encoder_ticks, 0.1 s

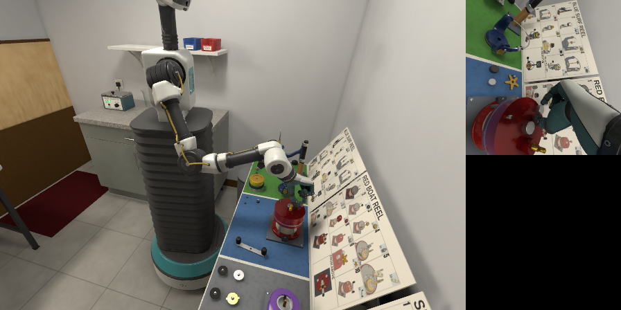R joints 19 23 91 34 -69 -48, 554 -363 137, 24 -28 -93, 76 65 0, 14, tips 15 27 124, 15 67 125, 7 44 74, -10 40 66, -21 40 59. Torso joints 425. Base. Camera 334 -1015 712, -6 86 -51, 100 8 2
2265,2315,3082,2430,1268,1503,14,15,27,124,15,67,125,7,44,74,-10,40,66,-21,40,59,425,0,0,2048

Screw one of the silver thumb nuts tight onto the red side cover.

2226,2303,3118,2391,1322,1450,14,15,27,124,15,67,125,7,44,74,-10,40,66,-21,40,59,425,0,0,2048
